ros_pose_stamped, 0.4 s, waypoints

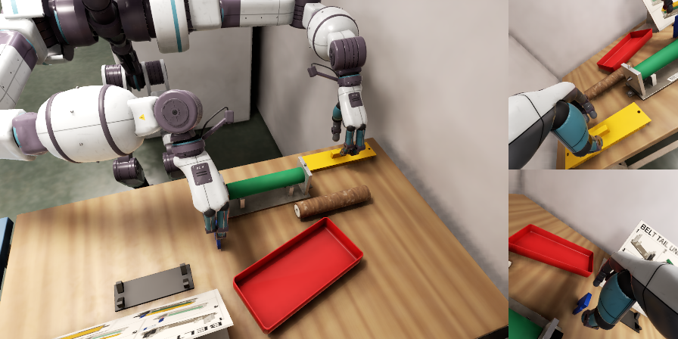R 790 206 109, 0 0 -100, 100 10 0, 38, tips 21 18 153, 21 98 155, 9 54 93. L 592 621 71, 1 0 -100, -100 -5 -1, 40, tips 21 -28 153, 30 -88 155, 6 -89 154. Base. Camera 1180 175 717, -63 19 -75, 25 97 3
right_pose: {position: {x: 0.7896, y: 0.2058, z: 0.1090}, orientation: {x: -0.672, y: -0.741, z: -0.003, w: 0.000}}
right_gripper: {position: 0.0383}
right_thumb: {thumb_x: 0.0211, thumb_y: 0.0176, thumb_z: 0.1533}
right_index: {index_x: 0.0215, index_y: 0.0980, index_z: 0.1547}
right_middle: {middle_x: 0.0088, middle_y: 0.0545, middle_z: 0.0931}
left_pose: {position: {x: 0.5924, y: 0.6212, z: 0.0713}, orientation: {x: -0.725, y: 0.689, z: -0.003, w: 0.003}}
left_gripper: {position: 0.0401}
left_thumb: {thumb_x: 0.0210, thumb_y: -0.0279, thumb_z: 0.1531}
left_index: {index_x: 0.0299, index_y: -0.0880, index_z: 0.1545}
left_middle: {middle_x: 0.0058, middle_y: -0.0887, middle_z: 0.1545}
base: {forward: 0.0000, left: 0.0000, turn_left: 0.000}

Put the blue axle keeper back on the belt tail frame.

right_pose: {position: {x: 0.7902, y: 0.2072, z: 0.0883}, orientation: {x: -0.688, y: -0.725, z: -0.003, w: 0.000}}
right_gripper: {position: 0.0242}
right_thumb: {thumb_x: 0.0211, thumb_y: 0.0283, thumb_z: 0.1533}
right_index: {index_x: 0.0225, index_y: 0.0873, index_z: 0.1548}
right_middle: {middle_x: 0.0088, middle_y: 0.0545, middle_z: 0.0932}
left_pose: {position: {x: 0.5922, y: 0.6212, z: 0.0715}, orientation: {x: -0.725, y: 0.689, z: -0.003, w: 0.003}}
left_gripper: {position: 0.0405}
left_thumb: {thumb_x: 0.0208, thumb_y: -0.0277, thumb_z: 0.1531}
left_index: {index_x: 0.0300, index_y: -0.0874, index_z: 0.1541}
left_middle: {middle_x: 0.0057, middle_y: -0.0881, middle_z: 0.1542}
base: {forward: 0.0000, left: 0.0001, turn_left: 0.001}
